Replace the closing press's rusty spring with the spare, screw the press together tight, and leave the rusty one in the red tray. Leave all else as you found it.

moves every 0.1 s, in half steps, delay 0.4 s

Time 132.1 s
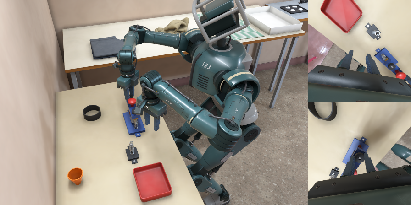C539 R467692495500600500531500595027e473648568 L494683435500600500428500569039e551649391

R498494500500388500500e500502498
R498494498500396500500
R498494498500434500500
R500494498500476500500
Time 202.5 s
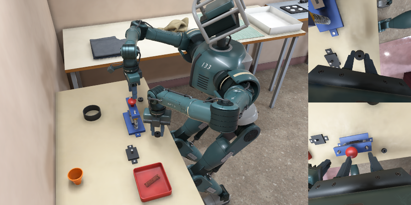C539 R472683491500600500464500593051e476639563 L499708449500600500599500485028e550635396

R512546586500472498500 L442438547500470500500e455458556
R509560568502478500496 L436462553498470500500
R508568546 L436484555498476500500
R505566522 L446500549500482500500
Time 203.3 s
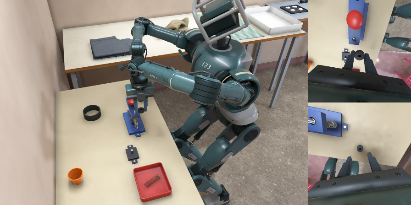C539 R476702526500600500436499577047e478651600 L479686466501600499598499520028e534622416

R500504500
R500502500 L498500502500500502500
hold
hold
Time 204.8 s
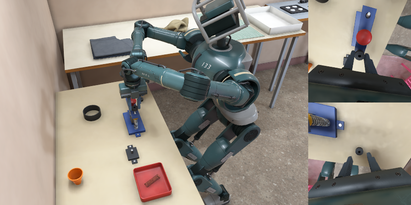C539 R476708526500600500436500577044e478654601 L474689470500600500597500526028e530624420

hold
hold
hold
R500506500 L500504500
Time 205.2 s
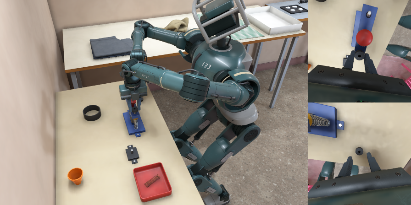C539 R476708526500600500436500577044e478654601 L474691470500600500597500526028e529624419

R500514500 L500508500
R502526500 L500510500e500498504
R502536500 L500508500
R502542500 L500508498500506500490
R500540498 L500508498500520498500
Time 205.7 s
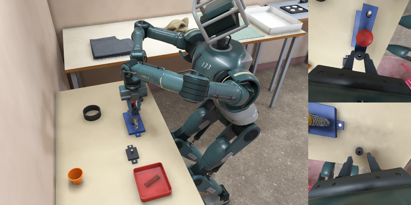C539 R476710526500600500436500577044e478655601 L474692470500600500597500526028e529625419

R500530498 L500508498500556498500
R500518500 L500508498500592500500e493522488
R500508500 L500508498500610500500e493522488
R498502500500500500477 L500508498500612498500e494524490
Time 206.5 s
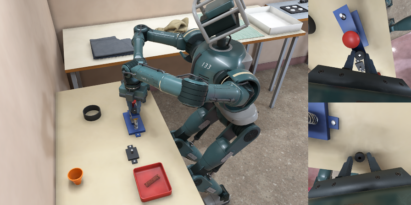C539 R477721526500600500436500577039e477660600 L474692470500600500586500449028e528629418

L500508498500614498500e494522494
L500508498500612500500e494522494
R500500500500500500490 L500508498500612500500e494522494
L500508498500614498500e494520496
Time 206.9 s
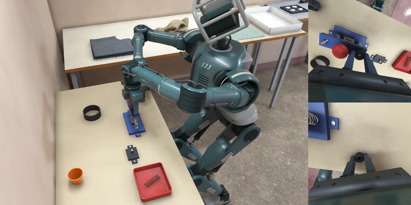C539 R477720526500600500436500577027e477660600 L474692470499600500530500405028e527633416

R500492500 L500508498500614498500e494522496
R498482500 L500508498500612500500e494522496
R498464500 L500508498500614500500e496518496
R498448500 L500508498500614500500e496518496
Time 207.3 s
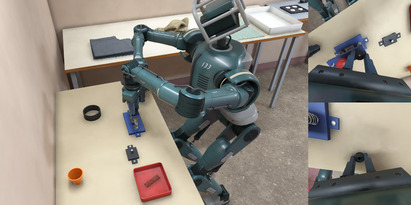C539 R477721526500600500436500577027e477660600 L474692470500600500441500419028e526637415

R494430502 L500508498500614500500e496518496
R490418506500498500500 L500508498500612498500e496518498
R482412511500490500500e510458510 L498506498500614500500e496518498
R477418515502484500500 L498506498500612500500
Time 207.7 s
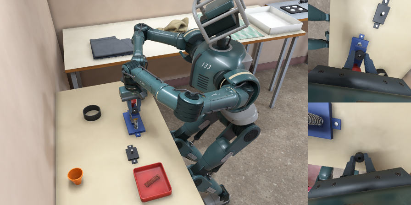C539 R477715526500600500436500577027e478658600 L474693470500600500402500478028e525640414

R473426517502484500500 L498506498500612500500
R475438519500486500500 L498506498500612500500e498512498
R479452515500488500500 L498506498500612500500
R482462511500490500500 L498506498500614500500
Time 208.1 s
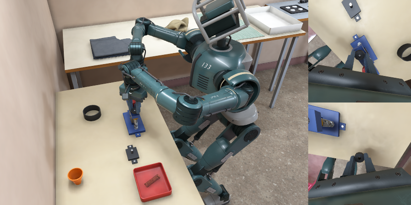C539 R474697527500600500433500574027e479650602 L474693470500600500418500557028e524643414

R488476507 L498506498500614500500e498512498
R492486504500498500500 L498506498500606500500
R496494502500498500500 L498506498500568500500
hold
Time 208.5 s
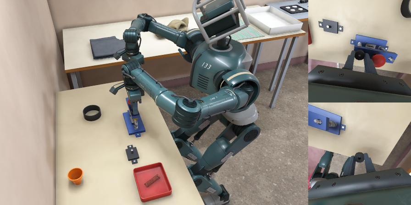C539 R469684531500600500425500566027e481645603 L474693470500600500496500600028e523647413

hold
hold
hold
hold
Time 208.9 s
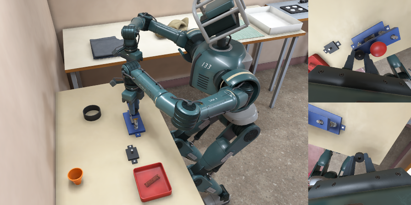C539 R468682532500600500424500565027e481644604 L474693470500600500545500589028e523648413

R498502498
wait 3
L498506498500494500510
L498506498500480500507
L500504500500444500500
L500500500498408500500e504486500
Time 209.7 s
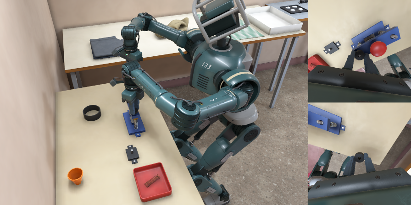C539 R468682532500600500424500565027e481644603 L474693470500600500545500589028e523648413

L500498500498392500500
L500498500500392500500
L500500500500390502500e504486500
L500500500500390502500
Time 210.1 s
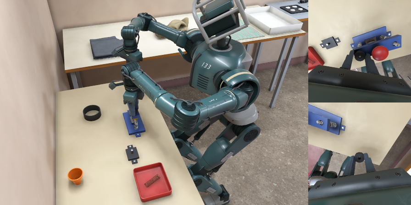C539 R468682532500600500424500565027e481644603 L474694470500600500507500600035e523648413

L500498500500388500500
L500500500500390500500e502488502
L500500500500390500500
L502500500500390500500e504484502
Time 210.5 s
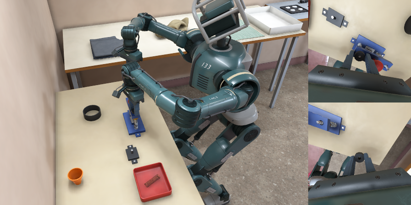C539 R468682532500600500424500565027e481644603 L474693470500600500440500580035e524646413

L500500500500390500500
L500500500500390500500e504482504
L500500500500388500500
L500498500500388500500
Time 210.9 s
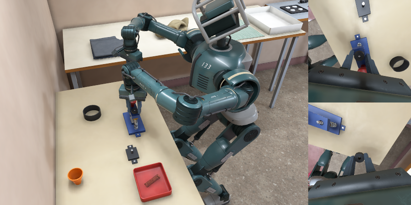C539 R468682532500600500424500565027e481644603 L474693470500600500400500500035e525642414

L500500500500390500500e504482504
L500500500500390500500
L500500500500390500500
L500500500500390500500e504480506
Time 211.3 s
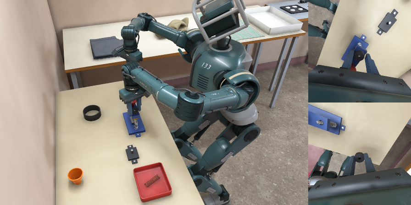C539 R468682532500600500424500565027e481645603 L474693470500600500433500426035e525639414

L500500500500390500500
L500498502500390500500
L502500500500390500500e506478508
L500500500500388500500
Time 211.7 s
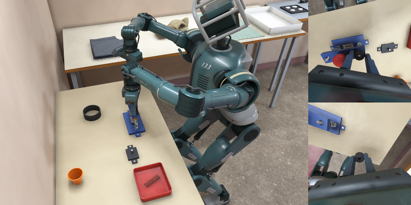C539 R468682532500600500424500565027e481644603 L474693470500600500498500400035e526636415

L500498500500390500500
L500500500500390500500e506476510
L500500500500388500500
L500498500500396500500
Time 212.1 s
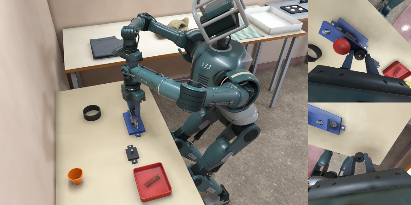C539 R468682532500600500424500565027e481644603 L474693470500600500572500431035e527632416

L500500500500428500500
L500500500500464500485
L500500500498494500500
L500500500500518500500
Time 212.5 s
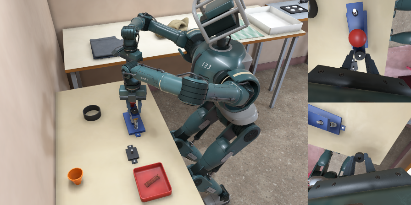C539 R468682532500600500424500565027e481644603 L474693470500600500599500514035e528626419

L500500500500558500500e498508496
L500500500500592500500
L500500500500608500500
L500500500502612500500e496520490
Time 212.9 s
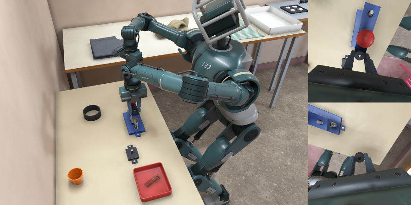C539 R468682532500600500424500565027e481644603 L474693470500600500597500524028e528626419

L500500500502612500500
L500500500500610500500
L500500500500612500500e496520492
L500500500500612500500
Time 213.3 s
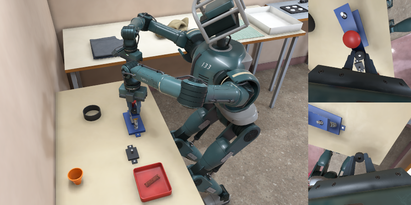C539 R468682532500600500424500565027e481644603 L474693470500600500587500451028e527630417

L500500500500612500500
L500500500502612500500e496516494
L500500500500612500500
L500500498500614500500
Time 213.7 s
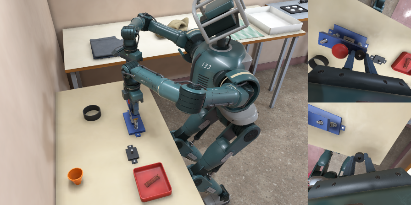C539 R468682532500600500424500565027e481645603 L474693470500600500523500403028e526634416

L500500498500614498500e496518496
L500500498500612498500
L500500498500612500500
L500500498500612500500e498512498
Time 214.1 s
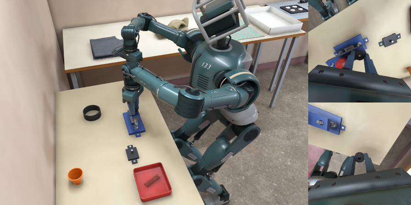C539 R468682532500600500424500565027e481644603 L474693470500600500452500412028e526637415

L500500498500612500500
L500500498500612500500
L500500498500612500500e496510500
L498500498498614500500
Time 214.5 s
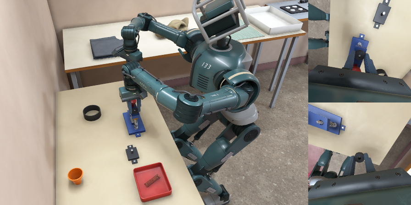C539 R468682532500600500424500565027e481645604 L474693470500600500401500487028e525642414

L498500498498612500500
L498500498500612500500e498512498
L498500498500612500500
L498500498500612500500e498506500
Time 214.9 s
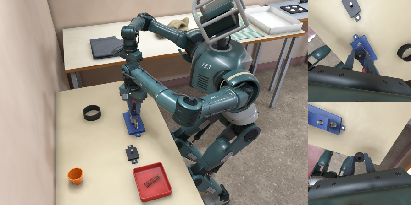C539 R468682532500600500424500565027e481644603 L474693470500600500424500565028e524645413

L498500498500612500500
L498500498500604500500
L498500498500566500500
hold
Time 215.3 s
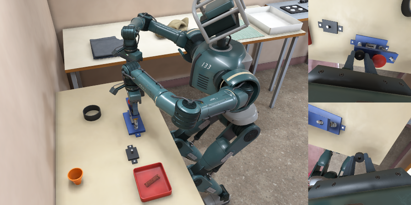C539 R468682532500600500424500565027e481644603 L474693470500600500497500600028e523647413

L498500500500504500500
hold
hold
L498500500500490500510
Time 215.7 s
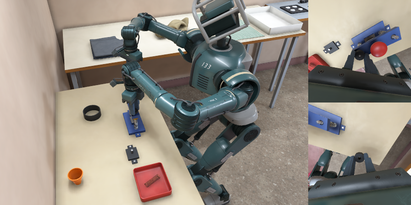C539 R468682532500600500424500565027e481644603 L474693470500600500545500589028e523649413

L498500500500476500507
L498500500500442500500e504486500
L500500500500410500500
L500498500500392502500
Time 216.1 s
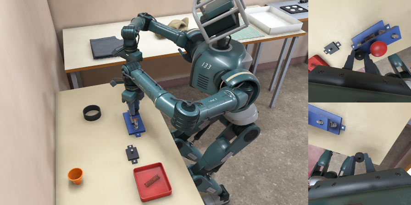C539 R468682532500600500424500565027e481644603 L474693470500600500546500589028e523649413

L500500500500390500500
L500500500500390500500e504486500
L500500500500388500500
L500500502500388500500
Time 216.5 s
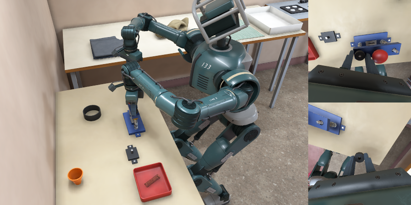C539 R468682532500600500424500565027e481645603 L474693470500600500487500599035e523647413

L500500500500388500500e504482502
L500500500500392500500
L502500500500390500500
L502500500500390500500
